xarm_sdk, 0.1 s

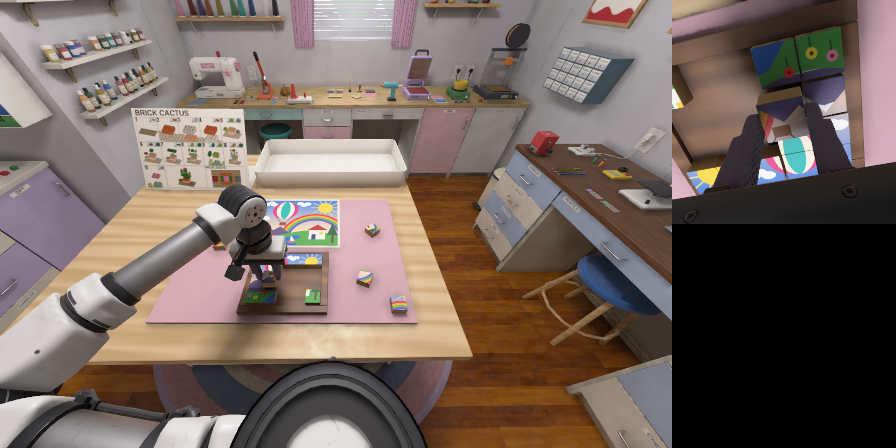R 583 140 76, 0 0 -100, 7 100 0, 35. Base. Camera 251 -5 576, 70 -5 -71, -7 -100 0
arm.set_servo_cartesian([582.6, 139.9, 76.4, -179.8, -0.1, 176.3])
arm.set_gripper_position(271)
base.move(0.0, 0.0, 0.0)

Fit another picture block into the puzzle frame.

arm.set_servo_cartesian([582.6, 139.9, 70.4, -179.8, -0.1, 176.2])
arm.set_gripper_position(233)
base.move(-0.1, 0.0, 0.0)
